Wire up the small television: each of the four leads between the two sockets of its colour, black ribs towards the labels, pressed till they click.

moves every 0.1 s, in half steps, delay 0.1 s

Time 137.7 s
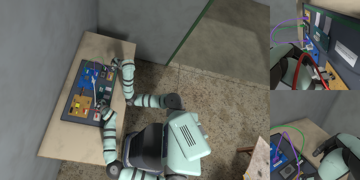C563 R507731399463593496488500599027t513512604i513567605m505537562e548755351 L486764339434574509485499401016t513480605i512441605m506462552e521727240

B500477500
B500463500
R505504515 B500452500
B500446500
B500447500
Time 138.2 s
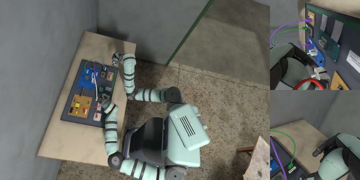C563 R509731413463593496488499599027t513512604i513567605m505537562e550755366 L488764353434574509485499401016t513480605i512441605m506462552e523726256

B500453500
B500465500
B500480500
L502494488502502500500
hold
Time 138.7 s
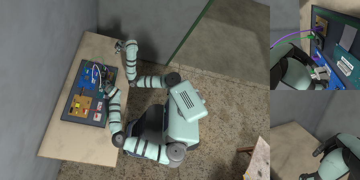C563 R512731437463593495488500599027t513512604i513567605m505537562e553755387 L491764377434574509485498401016t513480605i512441605m506462552e526727276

L501496494
hold
hold
hold
hold
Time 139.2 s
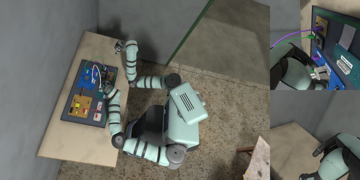C563 R512731436463593496488500599027t513512604i513567605m505537562e553755388 L491764376434575510484499401016t513480605i512441605m506462552e526726277

hold
L503506495
L506516497
L506518497
L504518497
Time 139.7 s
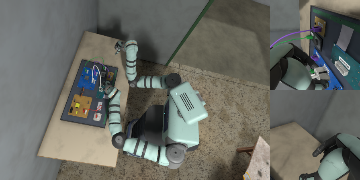C563 R512731435463593496488500599027t513512604i513567605m505537562e553755388 L491766376434574510484499401016t513480605i512441605m506462552e526728277

L504518497
L505516495
L503510495
hold
hold
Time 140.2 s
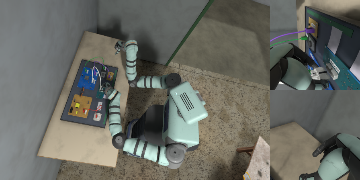C563 R512731436463593496488500599027t513512604i513567605m505537562e553755388 L492771375434574510484499401016t513480605i512441605m506462552e527731276

hold
L502496500499500496500
L502498502498500490500
L501498504496500490500
L501498504496500490500
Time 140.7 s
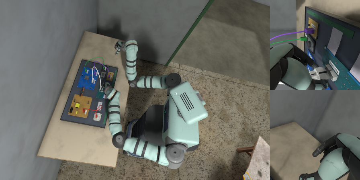C563 R512731436463593496488500599027t513512604i513567605m505537562e553755388 L492772376438578509484498401016t513480605i512441605m506462552e527730277

L502500500
L502504498
L502506498
L502504498
hold
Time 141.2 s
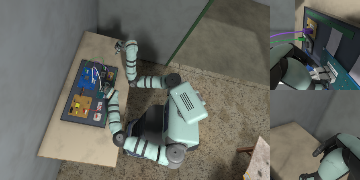C563 R512731436463593496488500599027t513512604i513567605m505537562e553755388 L492773377440580508484498401016t513480605i512441605m506462552e527730279

L502500498t501482495i503518495
Lt502479494i504521494
Lt502476492i504523492
Lt503474491i504526491
Lt504472490i504527490
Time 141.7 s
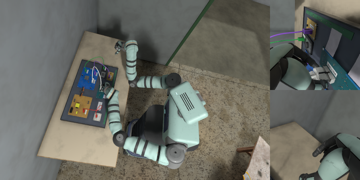C563 R512731436463593496488500599027t513512604i513567605m505537562e553755388 L492773377440580508484498401015t512479604i513441605m506462552e527730279

Lt504470488i505529488
hold
hold
L502498498500498498500
L500498498498498486500t504473490i505526490
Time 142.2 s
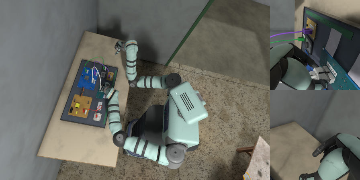C563 R512731436463593496488500599027t513512604i513567605m505537562e553755388 L492773377440580508484498401015t512479604i512442605m506462552e527730279

L498498498496496472500t503476492i504524492
L498498498495494466500t504477492i504523492
L498498498495496468500t504478493i504521493
L500500498497498478500t504479494
L504500497t503480494i503520494
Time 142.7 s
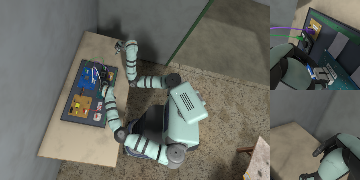C563 R512731436463593496488500599027t513512604i513567605m505537562e553755388 L491773377461592503487497401015t512479604i513441605m506462552e528727284

hold
Lt504480494i503519494
Lt505477493i504522493
L501506496504498499500t505473490i504526490
L499510496506498497500t503472490i504527489
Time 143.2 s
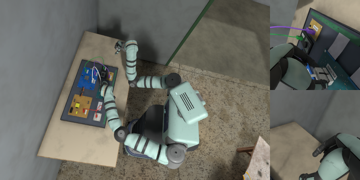C563 R512731436463593496488500599027t513512604i513567605m505537562e553755388 L492774377462593503487498401015t512480604i513442605m506462552e529727285

L499514496505498495500
L499518496506496497500
R500498500
hold
L500510498500500498500
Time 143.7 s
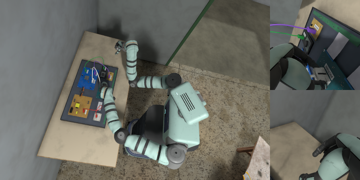C563 R512731435463593496488500599027t513512604i513567605m505537562e553755388 L491775376464593506490503401015t510479604i512442605m506462552e529729283

hold
hold
L502504498
L502498498t504478493i503521493
L502496500t502492499i501507499
L504494497t499500500i500499500
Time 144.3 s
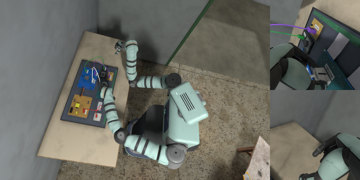C563 R512731436463593496488500599027t513512604i513567605m505537562e553755388 L491775376464593506490503401015t510480604i512442605m506462552e529729283

L511488494t499501500
L521480491i500498500
L533460478t500502500i500498500
L539444463t501506500i500495500m500501502e478468453
L534434448t502511500i500490500m500501505
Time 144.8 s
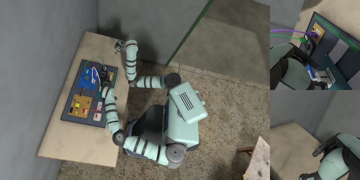C563 R512731436463593496488500599027t513512604i513567605m505537562e553755388 L495770375464593506490502401019t509482605i512439605m506462552e526727279

L524432435t502512500i500488500m500502506
L513434429t502508500i500492500m500501506
L505440428m500500505
L500448437
L500460449t501501500
